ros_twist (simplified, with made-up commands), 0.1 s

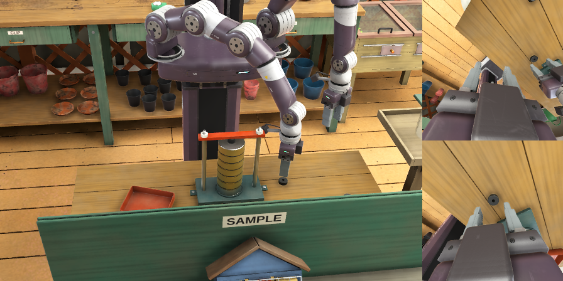R 383 193 68, 0 0 -100, 93 -36 0, 50. L 286 366 189, 1 0 -100, 56 -83 1, 50. Base. Camera 1605 -217 1168, -78 10 -62, 11 99 2

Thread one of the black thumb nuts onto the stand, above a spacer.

right_twist: {linear: {x: 0.003, y: 0.005, z: -0.008}, angular: {x: -0.01, y: -0.04, z: 0.06}}
right_gripper: {position: 0.050}
left_twist: {linear: {x: 0.000, y: 0.000, z: 0.000}, angular: {x: 0.00, y: 0.00, z: 0.00}}
left_gripper: {position: 0.050}
cmd_vel: {linear: {x: 0.000, y: 0.000}, angular: {z: 0.00}}
